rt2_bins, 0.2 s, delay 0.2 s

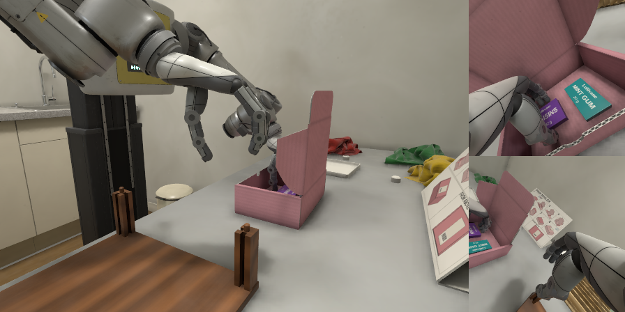R 590 -270 953, 19 8 -98, 89 41 21, 55, tips 13 15 134, 25 87 135, 7 86 135, -12 88 132. L 580 38 779, 0 0 -100, -100 -1 0, 62, tips 12 -12 134, 25 -90 136, 7 -91 135, -12 -91 132. Base. Camera 798 -604 1037, -50 83 -24, 86 51 1

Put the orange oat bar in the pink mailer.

0 128 128 128 128 128 128 119 128 128 128 128 128 128 128 128 128 128 128 128 118 133 163 128 128 128 122 128 126 128 128 129 128 128 129 128 128 128 128 128 128 128
